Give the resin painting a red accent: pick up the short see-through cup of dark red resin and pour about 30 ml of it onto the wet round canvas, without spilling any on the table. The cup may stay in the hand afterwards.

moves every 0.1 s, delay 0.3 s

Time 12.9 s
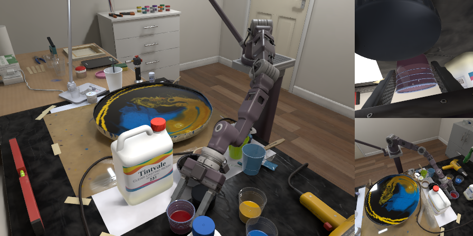C531 R500642368453562438579500439066e567572453

R488442500500502500500
R486442502
R484443506500502500500
R482445510
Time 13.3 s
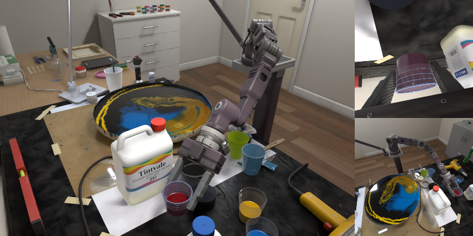C531 R497624368452563439578500438066e566557453

R480447516
R478450521500501500500
R477457530
R475464537
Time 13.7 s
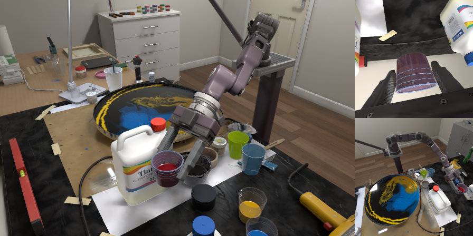C531 R490598371450563440577500436066e559535459

R475472544
R476480549500499500500
R477488553
R479494555500499500500
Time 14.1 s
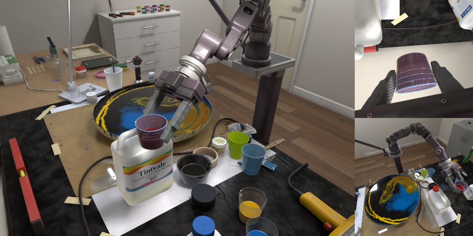C531 R482583381450563441576500436066e555522466

R482501556500499500500
R484506557
R487511558501499499500
R491515556503500498500e486487531
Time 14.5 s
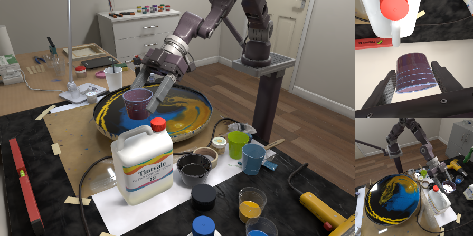C531 R472577402451562439577500437066e548508480

R495519557505501497500
R500521555506501495500
R503523555508501493500
R507526553511502491500
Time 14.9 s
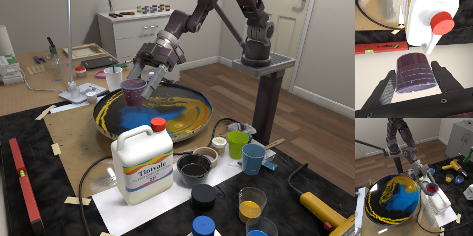C531 R467581425452563440578500438066e541501494

R510527552512502490500
R511528551512502489500
R512529550513502489500
R513529549513502489500
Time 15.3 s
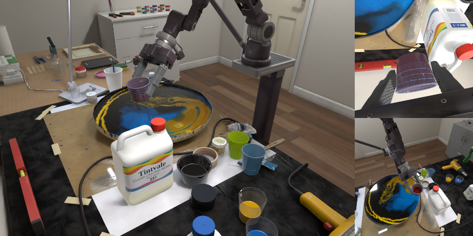C531 R468590448457573448577500436066e536497506

R514529549512502489500
R514529549512502489500
R513528549512501489500
R511526549512500489500
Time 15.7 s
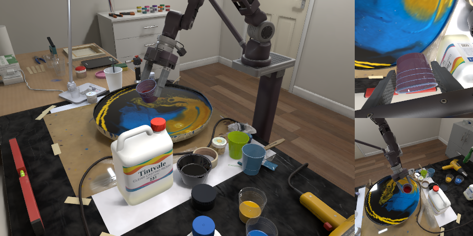C531 R473601468467587463575500434066e531497516

R509524548512500489500
R507520543511500490500
R505515534509500493500
R503510524506499495500
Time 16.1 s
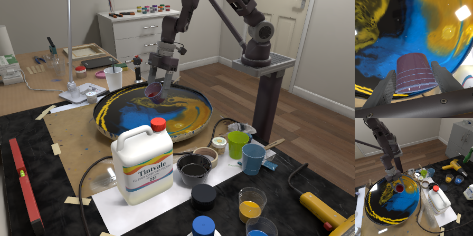C531 R478613488480596478574500433066e525501525

R501505512
hold
R500500501
hold
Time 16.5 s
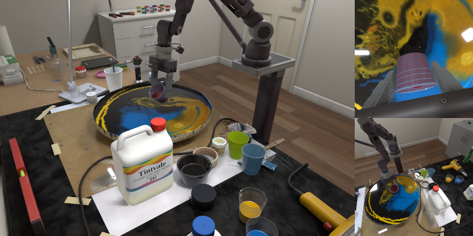C531 R480619503491599490575500434066e520505531

hold
R500500499502500499500
R500500500505500497500
R500501500507500495500
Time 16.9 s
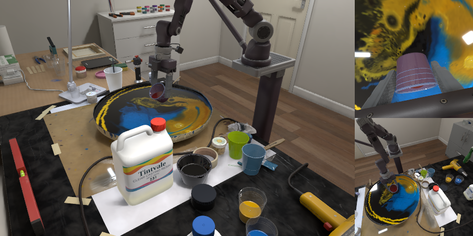C531 R480620504492599490575500434066e520505531

R500501500508500493500
R501501499508501492500
R500501500509501492500
R500501500509500492500
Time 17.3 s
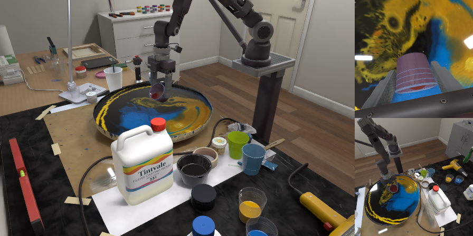C531 R480620504495600496575501434066e519507529

R500502499509500492500
R499502499508500493500
R499502499507500494500
R499501500505500496500
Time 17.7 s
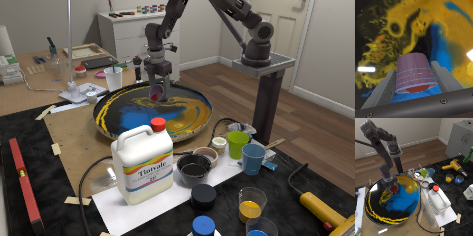C531 R480620504507599508575501434066e515513525

R500501500503500497500
R500500500502500498500
R500500500502500498500
R499500499502500498500
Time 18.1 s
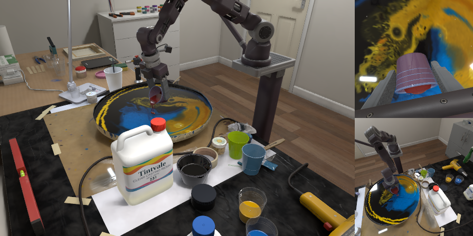C531 R480621503516597519575501433066e511520520

R500500500503500498500
R500500500503500498500
R500500500502500498500
R500500500502500498500
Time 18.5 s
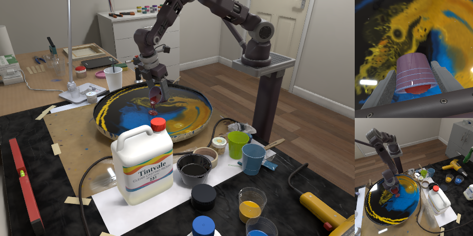C531 R480621503519596521575500434066e510522518

R499499499502500498500
R499499499503500498500
R500499499502500498500
R500499500
